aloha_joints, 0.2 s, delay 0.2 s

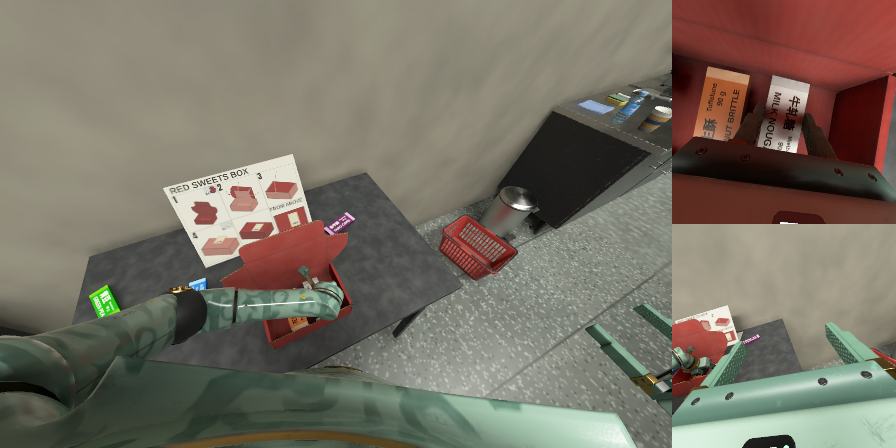R joints -43 21 51 108 -67 68 -107, 256 -478 1126, 92 38 -7, 38 -93 -2, 110. L joints 34 16 -87 80 35 -95 -41, 375 101 825, 42 25 -87, 50 -87 -1, 52. Torso joints 505. Base. Head 5 51. Camera 99 7 1537, 62 6 -78, 9 -100 0
[0.595, 0.273, -1.527, 1.400, 0.617, -1.657, -0.708, 0.48, -0.756, 0.361, 0.887, 1.883, -1.172, 1.185, -1.875, 1.00, 0.505, 0.000, 0.000, 0.000, 0.093, 0.893]

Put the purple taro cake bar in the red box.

[0.595, 0.276, -1.522, 1.412, 0.622, -1.669, -0.706, 0.66, -0.750, 0.369, 0.885, 1.872, -1.172, 1.200, -1.903, 0.65, 0.505, 0.000, 0.000, 0.000, 0.093, 0.893]
